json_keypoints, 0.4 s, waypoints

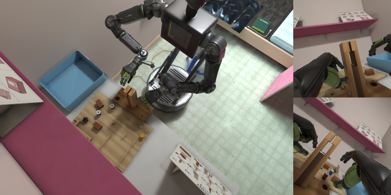R 495 -91 159, 76 10 -65, 64 8 76, 66, tips 15 6 125, 24 87 126, 6 88 126, -10 40 66, -21 39 60. L 519 48 151, 61 -54 -58, -71 -5 -70, 15, tips 15 -25 124, 15 -68 125, 7 -43 74, -10 -40 66, -21 -39 59. Base. Camera 803 362 1261, -27 -24 -93, -67 74 1
{"right": {"points": [404.5, -102.7, 236.6, 467.7, -94.4, 126.1, 523.1, -87.6, 192.1], "thumb": [15.0, 6.0, 124.6], "index": [23.9, 87.3, 125.7], "middle": [6.5, 87.7, 125.6], "ring": [-9.8, 40.2, 65.8], "little": [-21.5, 38.8, 59.8]}, "left": {"points": [445.7, 112.4, 220.4, 506.9, 46.7, 138.9, 531.6, 48.5, 163.5], "thumb": [15.1, -25.5, 124.4], "index": [15.1, -67.6, 124.8], "middle": [6.7, -43.1, 73.8], "ring": [-10.3, -40.2, 66.1], "little": [-21.2, -39.3, 59.3]}, "base": [0.0, 0.0, 0.000]}

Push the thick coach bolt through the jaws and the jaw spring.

{"right": {"points": [404.5, -102.7, 236.6, 467.8, -94.6, 126.1, 523.1, -87.7, 192.1], "thumb": [15.0, 6.2, 124.6], "middle": [6.4, 88.5, 125.6], "ring": [-9.8, 40.1, 65.7], "little": [-21.3, 38.8, 59.8]}, "left": {"points": [437.7, 107.8, 205.3, 510.4, 42.9, 133.2, 530.6, 44.1, 160.5], "thumb": [15.2, -25.4, 124.2], "index": [14.9, -67.3, 125.4], "middle": [6.6, -43.1, 73.6], "ring": [-10.4, -40.4, 65.3], "little": [-21.6, -39.4, 58.5]}}
